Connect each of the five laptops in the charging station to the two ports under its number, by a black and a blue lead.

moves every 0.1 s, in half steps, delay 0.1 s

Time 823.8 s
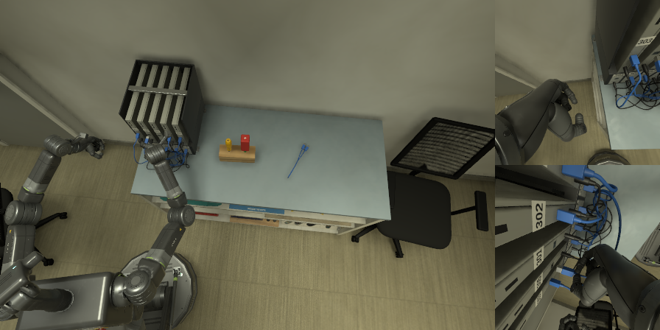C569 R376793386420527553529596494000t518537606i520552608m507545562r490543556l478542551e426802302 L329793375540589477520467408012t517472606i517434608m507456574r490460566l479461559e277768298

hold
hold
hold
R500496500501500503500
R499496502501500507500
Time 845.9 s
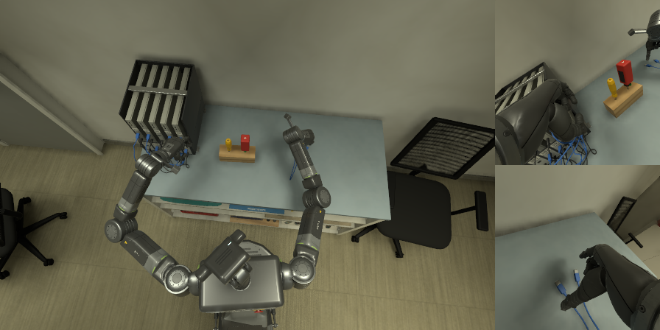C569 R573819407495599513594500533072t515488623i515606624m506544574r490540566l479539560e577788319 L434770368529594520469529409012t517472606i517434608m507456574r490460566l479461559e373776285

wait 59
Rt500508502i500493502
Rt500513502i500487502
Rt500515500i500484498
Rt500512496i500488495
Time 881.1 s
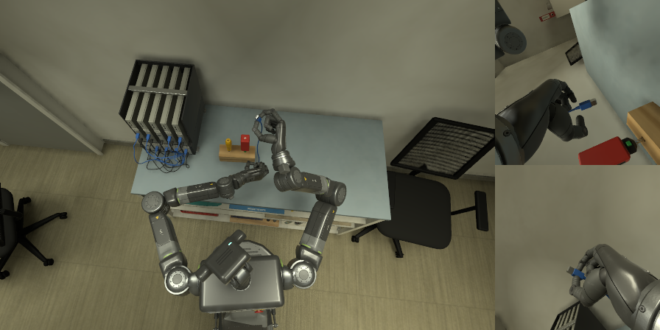C569 R507686360419495559557465575003t518533606i518558608m506545563r490543556l478542551e583757318 L514795365523535591403499525018t517476606i517430608m506457574r490460566l479461560e404779310

hold
L498498499
hold
hold
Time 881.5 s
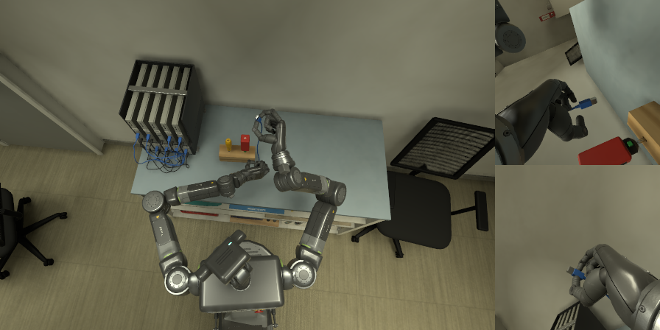C569 R507686360419495559556465575003t518533606i518558608m506545563r490543556l478542551e583757318 L514795366523535591403499525018t517476606i517430608m506457574r490460566l479461560e405779310

hold
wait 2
Lt500499500i500503500
Lt500496500i501505500
Li501505500
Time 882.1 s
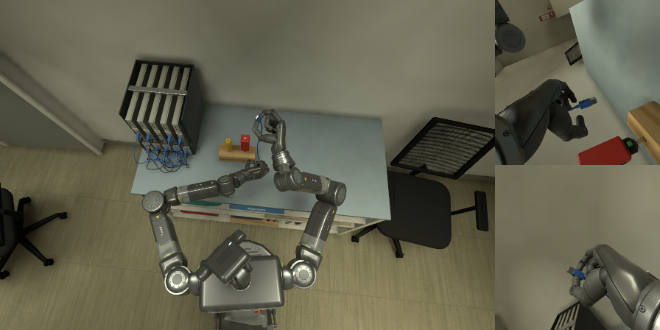C569 R507686360419495559556465575003t518533606i518558608m506545563r490543556l478542551e583757318 L514795366523535591403499525016t517475606i517432608m506457574r490460566l479461560e405779310

Lt500496500i501505500
Li500505500
Lt500498500i500505500
Lt500498500i500505500
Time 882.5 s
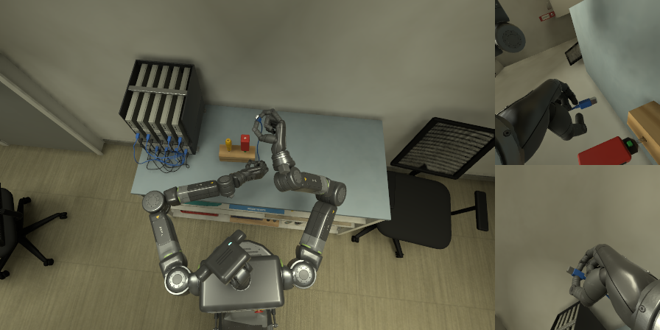C569 R507686360419495559556465575003t518533606i518558608m506545563r490543556l478542551e583757318 L514795366523535591403499525008t517471607i518438608m506457574r490460566l479461560e405779310

Lt500497500i500505500
Lt500496500i501505500
Lt500496500i501506500
Lt501496500i501506500
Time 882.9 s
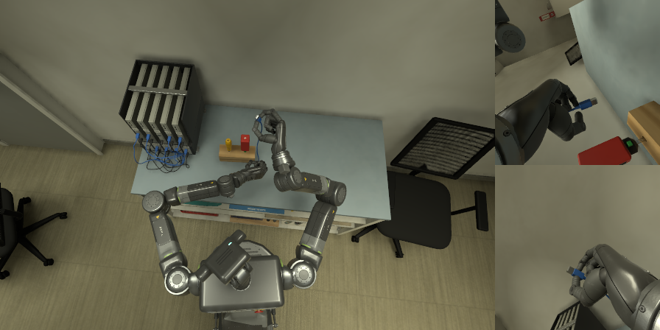C569 R507686360419495559556465575003t518533606i518558608m506545563r490543556l478542551e583757318 L514795366523535591403499525002t517467607i519444608m506457574r490460566l479461560e405779310

Lt500497500i500505499
Lt500497499i500503499
Lt500498498i501504497r500500499
Lt501494496i502508495m500500497r500500497l500500498
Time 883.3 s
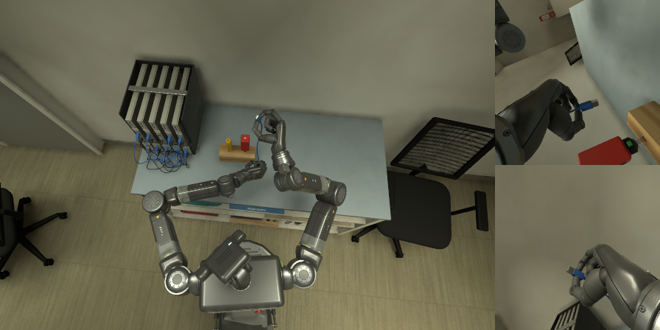C569 R507686360419495559556465575003t518533606i518558608m506545563r490543556l478542551e583757318 L514795366523535591403499525000t517465606i519448608m506457574r490460566l479461560e405779310

Lt501490494i502511493l501500497
Lm500500497r500500497
Lt501490495i500510494m500500497r500500497l501499497
Li501510494m500500497
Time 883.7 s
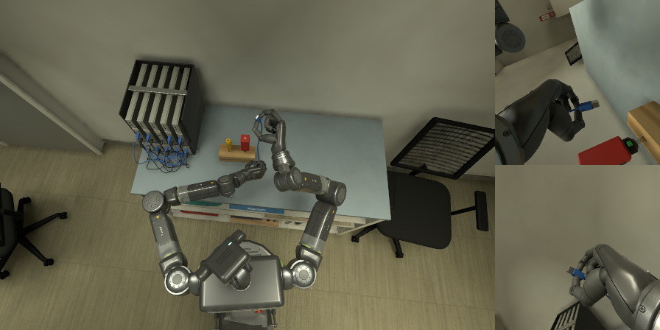C569 R507686360419495559556465575003t518533606i518558608m506545563r490543556l478542551e583757318 L514795366523535591403499525000t518464605i520449607m506456570r491460562l479461556e405779310

Lt501489495m500500497r500500497l500500498
Li502511494m500500497r500500497l500500498
Li502511493m500500497l500500498
Lm500500497r499499497l500499498
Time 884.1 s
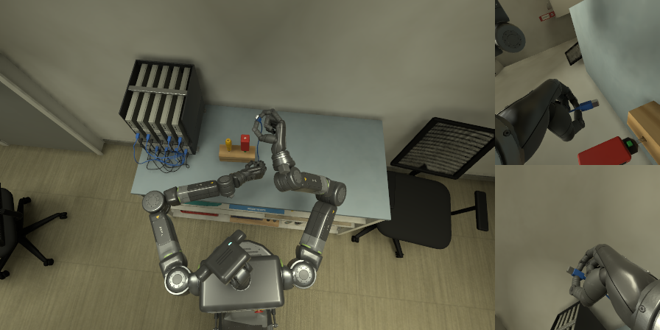C569 R507686360419495559556465575003t518533606i518558608m506545563r490543556l478542551e583757318 L514795366523535591403499525000t518464606i519449607m506456567r491460559l479460554e405779310

Lt501488494m500500497l500499498
hold
Lm500499498r500499499l500499499
Ll500499499
Lm500499499r500499499
hold
